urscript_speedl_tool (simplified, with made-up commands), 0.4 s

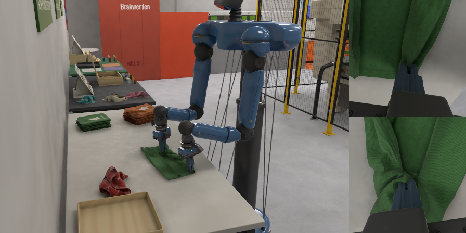R -68 749 1699, 5 100 7, -71 9 -70, 3. L 79 772 1514, 11 99 6, 86 -13 50, 4. Base. Camera 800, 0 31 95, 100 0 0

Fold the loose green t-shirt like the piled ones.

right: speedl(in_tool([-0.002, 0.020, 0.032, 0.20, 0.04, 0.10]), a=5)
right: rq_move(254)
left: speedl(in_tool([0.000, -0.009, 0.010, -0.06, 0.01, 0.00]), a=5)
left: rq_move(253)
set_base([0.000, 0.000, 0.000])
